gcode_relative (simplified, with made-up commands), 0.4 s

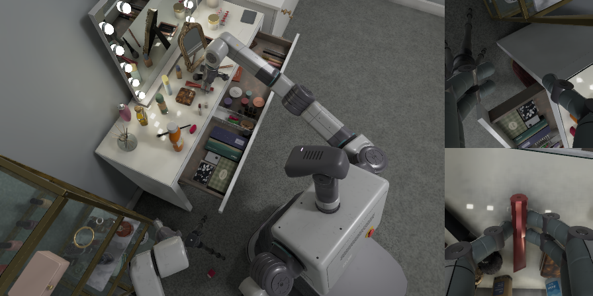R 893 -126 785, 17 11 -98, -52 85 0, 11, tips 0 -14 145, 12 15 146, -12 13 147. L 495 414 868, 38 -1 -93, 92 -6 38, 53, tips 0 36 145, 12 -35 147, -12 -35 147. Camera 346 321 1727, 26 -28 -92, -69 -72 2

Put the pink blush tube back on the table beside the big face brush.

T1 G91 G1 X0.4 Y-0.6 Z-2.1 A-0.1 B0.1 C0.0 S12.4
T1 M100 (thumb) 0.0 -15.0 6.3
T1 M100 (index) 0.0 11.2 3.4
T1 M100 (middle) 0.0 12.0 4.6
T2 G91 G1 X-26.4 Y59.3 Z-65.0 A2.0 B2.2 C4.2 S53.4
